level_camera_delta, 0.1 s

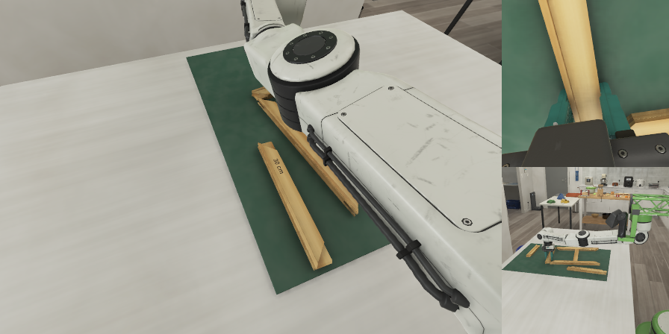R 81 409 562, 0 100 1, 48 1 -88, 36. Base. Camera 428, 0 83 55, 100 0 0

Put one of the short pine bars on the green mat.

R507502487500500500465 B500500500
